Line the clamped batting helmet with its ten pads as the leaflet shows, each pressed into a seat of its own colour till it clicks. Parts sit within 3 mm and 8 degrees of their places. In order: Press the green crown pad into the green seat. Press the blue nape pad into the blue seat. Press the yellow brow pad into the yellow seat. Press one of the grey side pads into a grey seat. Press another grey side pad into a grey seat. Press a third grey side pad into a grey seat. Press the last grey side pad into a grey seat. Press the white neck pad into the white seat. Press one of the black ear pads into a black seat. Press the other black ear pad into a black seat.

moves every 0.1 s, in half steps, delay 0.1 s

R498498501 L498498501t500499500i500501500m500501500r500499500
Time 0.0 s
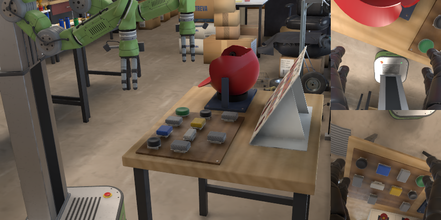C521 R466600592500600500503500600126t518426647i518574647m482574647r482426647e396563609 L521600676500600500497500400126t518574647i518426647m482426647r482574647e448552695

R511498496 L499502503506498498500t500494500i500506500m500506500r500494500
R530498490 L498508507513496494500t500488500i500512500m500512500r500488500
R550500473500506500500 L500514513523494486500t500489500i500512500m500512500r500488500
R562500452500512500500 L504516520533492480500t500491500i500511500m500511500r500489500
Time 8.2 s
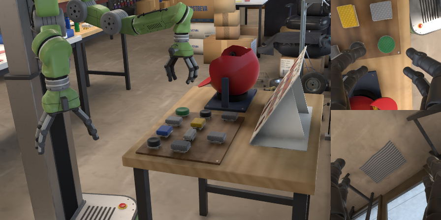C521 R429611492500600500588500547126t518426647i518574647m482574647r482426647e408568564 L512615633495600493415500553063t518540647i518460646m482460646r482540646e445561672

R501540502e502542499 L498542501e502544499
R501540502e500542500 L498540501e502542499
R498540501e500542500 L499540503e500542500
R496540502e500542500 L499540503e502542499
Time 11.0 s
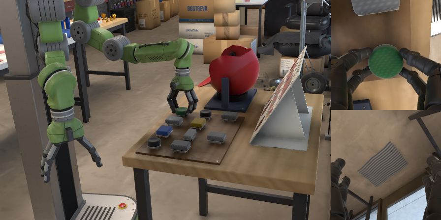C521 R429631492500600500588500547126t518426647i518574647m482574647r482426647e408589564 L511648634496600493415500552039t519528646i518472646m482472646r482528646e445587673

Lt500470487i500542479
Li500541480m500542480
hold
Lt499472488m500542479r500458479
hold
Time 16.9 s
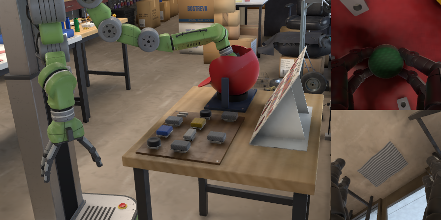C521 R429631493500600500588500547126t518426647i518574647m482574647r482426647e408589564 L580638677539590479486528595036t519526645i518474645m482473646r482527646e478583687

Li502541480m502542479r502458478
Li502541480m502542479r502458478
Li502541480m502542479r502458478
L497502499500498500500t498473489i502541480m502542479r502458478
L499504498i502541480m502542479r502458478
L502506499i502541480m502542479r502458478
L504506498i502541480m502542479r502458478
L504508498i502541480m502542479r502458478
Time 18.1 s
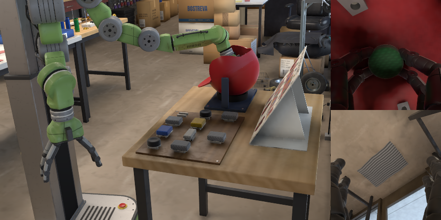C521 R428631493500600500588500547126t518426647i518574647m482574647r482426647e408589564 L581640676540590480485528595036t519526645i518474645m482473646r482527645e479582687

Li503541480m502542479r502458479
Lt500471488
L502506499
L496498502
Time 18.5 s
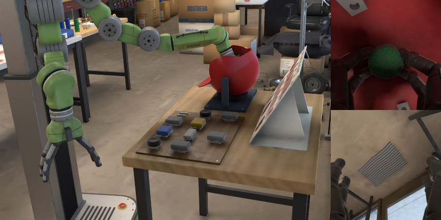C521 R428631493500600500588500547126t518426647i518574647m482574647r482426647e408589564 L581640676540589480485528595036t519526645i518474645m482473645r482527645e480582687

L496494502
L496494500
L496494500
hold
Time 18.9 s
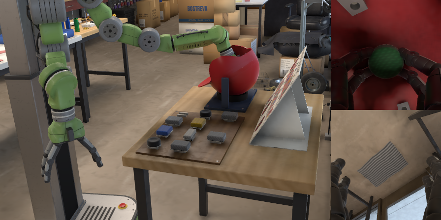C521 R429631493500600500588500547126t518426647i518574647m482574647r482426647e408589564 L581640676539590480485528595036t519526645i518474645m482473646r482527646e479583687

hold
Lt499477491i500534485m500535485r500465485
L497496499t500491497i500514496m500514496r500486496
Lt500501500i500500501m500500501r500500501
L498498501t500501500i500499500m500499500r500501500
L498498501t500501500i500498500m500498500r500501500
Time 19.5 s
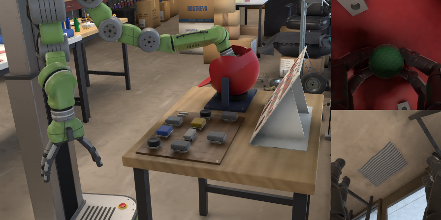C521 R429631493500600500588500547126t518426647i518574647m482574647r482426647e408589564 L581639676540589480485528595039t520528646i518473646m482473646r482529646e479583687

L496496502t500501499i500498499m500498499r500501499
L489482506t500503500i500496500m500496500r500503500
L482466509t500503500
L471446513i500497500m500497500
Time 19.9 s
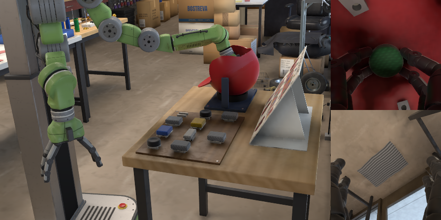C521 R429631493500600500588500547126t518426647i518574647m482574647r482426647e408589564 L580638677539590480485528595044t520530645i518470646m482470646r482531646e478583687

L459428517501502502500t499503500i500497500m500497500r500503500
L448418521501504502500t499508501i500491500m500492500r500508500
L441416522499506503500t499512501i500488500m500489500r500512500
L433420519498508505500i500490501m500490501
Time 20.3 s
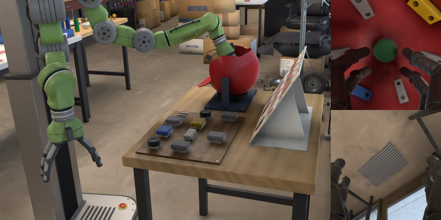C521 R429631493500600500588500547126t518426647i518574647m482574647r482426647e408589564 L572623680539590480486528595053t519535646i518466646m482465646r482535646e472583688

L427424516498510505500
L421430508499514507500e465486507
L414438496500516509500e468490499
Re500500500 L411452477502516508500e458488493
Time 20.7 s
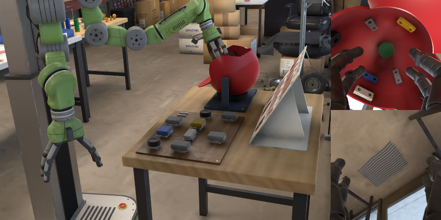C521 R429631493500600500588500547126t518426647i518574647m482574647r482426647e408589564 L556607683536590476492528596073t518544647i518456647m482456647r482544646e463581690

L412466458502518508500
L418484439504518507500
L427500426506518506500
L436512416505518504500
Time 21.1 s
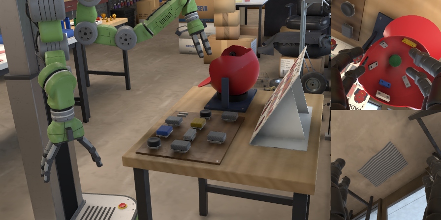C521 R429631493500600500588500547126t518426647i518574647m482574647r482426647e408589564 L538599674530592475503525597073t518544647i518456647m482456647r482544646e452580686

L442522411505516502500
L448530410507514501500
L451532408507512501500
L454534409504510500500
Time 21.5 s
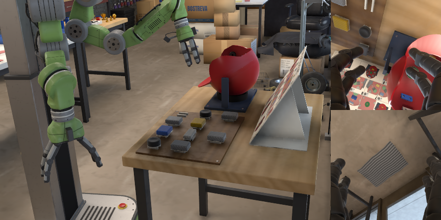C521 R429631492500600500588500547126t518426647i518574647m482574647r482426647e408589564 L525603655526594477514520597073t518544647i518456647m482456647r482544646e442583681

L457534410505510497500e475526484
L457536410504510495500e480528483
L457536410504510495500
L456538412506510494500
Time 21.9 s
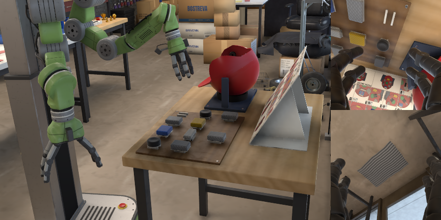C521 R429631492500600500588500547126t518426647i518574647m482574647r482426647e408590564 L515611635527594480521514597073t518544647i518456647m482455647r482544646e437588677

L456538412505510493500
L454540413504510491500
L452540414503508492500
L451540415503508492500
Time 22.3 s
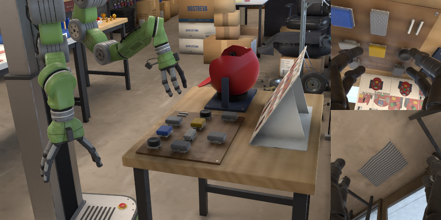C521 R429631492500600500588500547126t518426647i518574647m482574647r482426647e408590564 L506620615530594483529508595073t518544647i518456647m482455647r482544646e434592673

L450542418504508491500
L450542422504508491500
L453542432503508492500
L463540452501506493500
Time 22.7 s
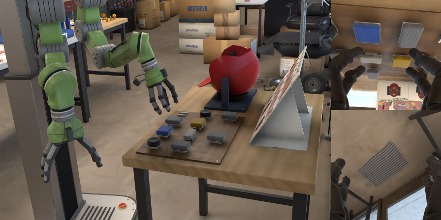C521 R429631492500600500588500547126t518426647i518574647m482574647r482426647e408590564 L495630596535592485534502594073t518544647i518456647m482456647r482544646e432594667

L477532474500504496500
L488518490
hold
hold
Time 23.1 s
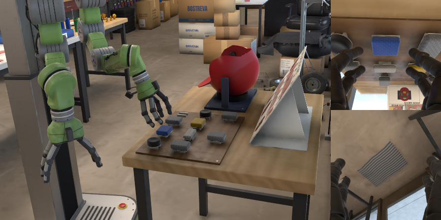C521 R429631492500600500588500547126t518426647i518574647m482574647r482426647e408590564 L490637589538591485537499593073t518544647i518456647m482455647r482544646e431596665

hold
L512510496
L522524491t500497500i500502499m500502499r500497500
L527530490498502501500t500495500i500505499m500505499r500495500
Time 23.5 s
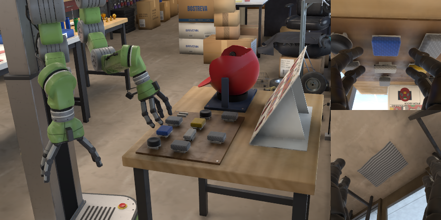C521 R429631492500600500588500547126t518426647i518574647m482574647r482426647e408590564 L491638588538591485537500593073t518544647i518456647m482455647r482544646e431596664

L523528492i500505500m500505500
L514526497t500492499i500512499m500512499r500488499
L503522501500500500500t500499500i500501500m500501500r500499500
L498510501
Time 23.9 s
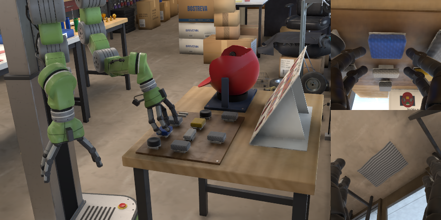C521 R429631492500600500588500547126t518426647i518574647m482574647r482426647e408590564 L496644586537591484538500593061t518539646i518462646m482462646r482539646e434597662

Li500496501r500504501
hold
Lt500497500i500503500m500503500r500497500
Lt500491500i500509500m500509500r500491500
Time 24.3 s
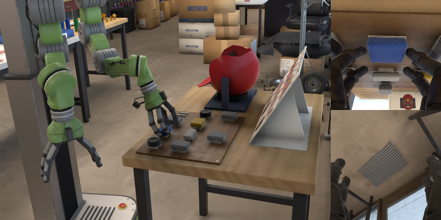C521 R429631492500600500588500547126t518426647i518574647m482574647r482426647e408590564 L496646586537591484538500593063t518539647i518460647m482461646r482539647e434598662

Lt500488500i500512500m500512500r500488500
Lt500492500i500508500m500512500r500488500
Lt500499499i500502499m500504500r500496500
Lt500487496i500520495m500514496r500486495
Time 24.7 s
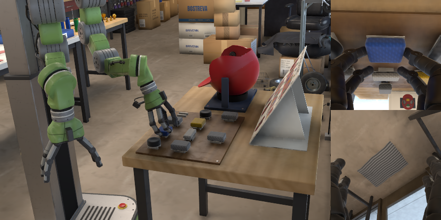C521 R429631492500600500588500547126t518426647i518574647m482574647r482426647e408590564 L496646586537591484538501593054t518534647i518464647m482473646r482527647e434598662

Lt500475492i500537488m500528489r500471488
Lt500466487i500547479m500538481r500462480
Li500547480m500527486r500473486
Lt500463486i500550478m500518491r500483492
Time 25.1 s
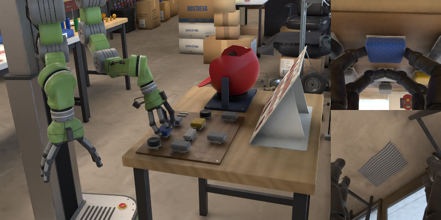C521 R429631492500600500588500547126t518426647i518574647m482574647r482426647e408590564 L496646586537591484538500593051t518533646i518465646m482494638r482505638e434598662

hold
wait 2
L502480504497498499500
L506462506494492501500
L519454519485482506500
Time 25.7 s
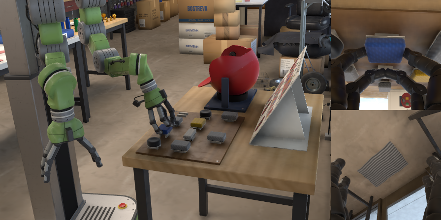C521 R429631492500600500588500547126t518426647i518574647m482574647r482426647e408590564 L496643586538591484537502593051t518532646i518465646m482495640r482505639e433597662

L534454534474474511500
L545450546466468513500
L551446554465464514500
L551444559464464517500
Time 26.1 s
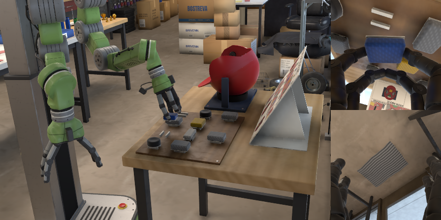C521 R429631492500600500588500547126t518426647i518574647m482574647r482426647e408590564 L504633594534590472516523596051t518532646i518465646m482495640r482505639e434596667

L550444564464464517500
L548444570464464517500
L547444572463464520500
L547442577465464519500
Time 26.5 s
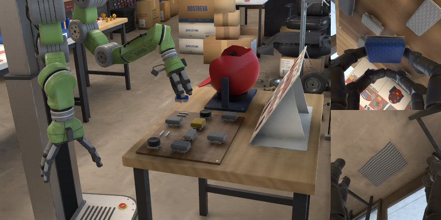C521 R429631492500600500588500547126t518426647i518574647m482574647r482426647e408590564 L516620607532584457485550586051t518532646i518465646m482495640r482505639e435594674

L546442579465462519500
L542444584464462517500
L540444588464464517500
L538446589464464517500
